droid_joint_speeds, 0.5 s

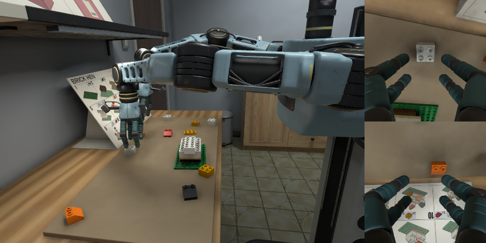R joints 110 17 -120 62 -69 71 130, 624 -127 900, 18 0 -98, 1 100 0, 46, tips 18 -31 131, 19 31 131, -19 31 131, -19 -31 131. L joints 96 2 -105 46 -75 84 -37, 591 38 862, 0 0 -100, 20 -98 0, 46, tips 18 31 131, 19 -31 131, -19 -31 131, -19 31 131. Torso joints 598. Base. Camera 285 691 1157, 19 -93 -32, -98 -19 -4

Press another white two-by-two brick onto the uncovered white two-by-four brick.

[0.00, 0.00, 0.00, 0.00, 0.00, 0.00, 0.00, 0.59, 0.000, 0.000, 0.000, 0.000, 0.000, 0.000, 0.000, 0.000, 0.000, 0.000, 0.000, 0.000, -0.07, 0.00, -0.03, 0.01, -0.03, -0.07, 0.01, 0.59, 0.000, 0.000, 0.000, 0.000, 0.000, 0.000, 0.000, 0.000, 0.000, 0.000, 0.000, 0.000, 0.000, 0.000, 0.000, 0.000]
